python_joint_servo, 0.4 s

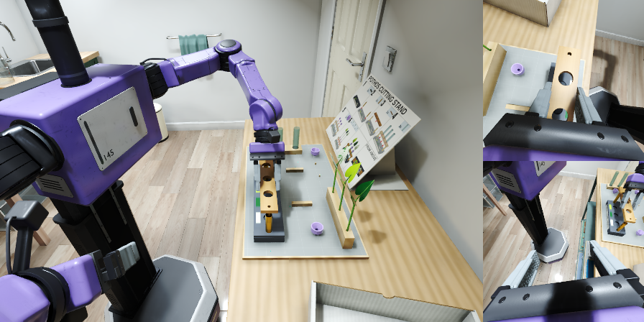R joints 120 93 71 109 96 130 -146, 345 -328 1107, -31 69 -66, 83 54 17, 94. L joints 103 50 68 110 94 49 -36, 506 77 958, 16 -55 -82, -96 -28 0, 43. Torso joints 763. Base. Camera 642 -479 1449, -29 77 -57, 95 31 -6
right.servo_j([2.101, 1.617, 1.241, 1.901, 1.672, 2.263, -2.550])
right.gripper.move(0.094)
left.servo_j([1.790, 0.872, 1.180, 1.916, 1.642, 0.860, -0.632])
left.gripper.move(0.043)
torso.move(0.763)
base.move(0.000, 0.000, 0.000)

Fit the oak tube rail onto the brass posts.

left.servo_j([1.775, 0.861, 1.167, 1.912, 1.624, 0.839, -0.616])
left.gripper.move(0.034)
